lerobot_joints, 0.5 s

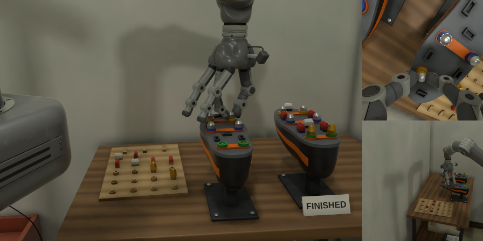R joints -17 58 -49 81 24 77 151, 678 -125 180, -5 3 -100, -85 53 6, 13, tips 0 -21 177, 30 111 167, 0 16 178, -30 111 167. Torso joints 791. Base. Camera -159 -379 427, 86 40 -30, 41 -91 -3
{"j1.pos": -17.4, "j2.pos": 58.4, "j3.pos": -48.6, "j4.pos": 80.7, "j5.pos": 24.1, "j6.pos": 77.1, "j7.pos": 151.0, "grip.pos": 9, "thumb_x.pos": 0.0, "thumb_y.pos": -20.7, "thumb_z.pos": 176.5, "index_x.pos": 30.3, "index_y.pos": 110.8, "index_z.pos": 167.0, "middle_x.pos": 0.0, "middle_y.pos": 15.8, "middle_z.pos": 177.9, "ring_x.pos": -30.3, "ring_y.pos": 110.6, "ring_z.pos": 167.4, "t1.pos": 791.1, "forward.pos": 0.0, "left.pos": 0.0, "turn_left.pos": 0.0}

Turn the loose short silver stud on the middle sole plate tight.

{"j1.pos": -17.4, "j2.pos": 58.4, "j3.pos": -48.6, "j4.pos": 80.7, "j5.pos": 24.1, "j6.pos": 77.1, "j7.pos": 151.0, "grip.pos": 13, "thumb_x.pos": 0.0, "thumb_y.pos": -24.5, "thumb_z.pos": 176.8, "index_x.pos": 30.3, "index_y.pos": 110.3, "index_z.pos": 167.0, "middle_x.pos": 0.0, "middle_y.pos": 19.4, "middle_z.pos": 178.2, "ring_x.pos": -30.3, "ring_y.pos": 110.7, "ring_z.pos": 167.4, "t1.pos": 791.1, "forward.pos": -0.1, "left.pos": 0.0, "turn_left.pos": 0.0}
